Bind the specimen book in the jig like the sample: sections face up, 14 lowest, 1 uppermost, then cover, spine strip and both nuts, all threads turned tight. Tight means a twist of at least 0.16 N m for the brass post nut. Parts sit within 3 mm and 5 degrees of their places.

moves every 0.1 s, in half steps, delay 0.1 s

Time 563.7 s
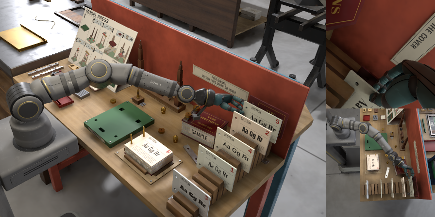C537 R583681485575518437564500576002t513531605i518546606m503546606e455653499

R497486503t501514495i499491496m501497498
R496470505t503526487i499484491m501493496
R492442509t505533480i498479487m501489494
R486420514
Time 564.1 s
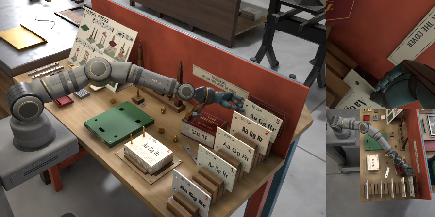C537 R582677486575518437564500576000t513534604i516545605m505545605e454650500

R479400522496500505500t504531482i499477487m500488493
R474394528489500509500t503530482
R467398530482500519500
R458412528474502525500
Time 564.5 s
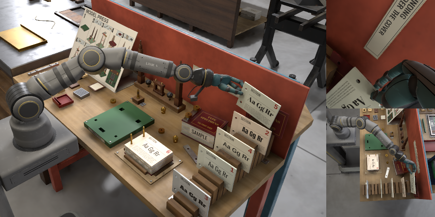C537 R578659490574518436564508576000t513534604i518545605m501544604e449637499

R439444517470502530500
R420480506467504530500
R400512495466504531500
R392528488466504531500
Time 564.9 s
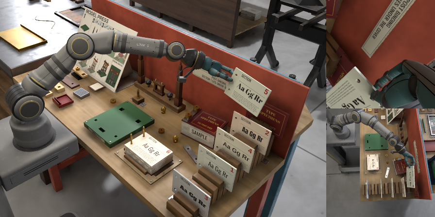C537 R567652492571518432562531572000t513534604i518545605m501544604e442628500

R389536483466506531500e421456536
R389538480466506531500e424466535
R388540482464506530500e425474534
R389538483466506531500e429476526
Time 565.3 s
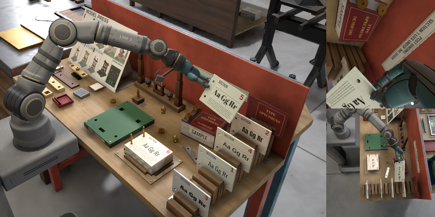C537 R547658489566516426555557561000t513534604i518545605m501544604e428619506

R393540484466506531500e436480520
R398542485467504533500e444484514
R405544486469504534500
R409546487469502534500
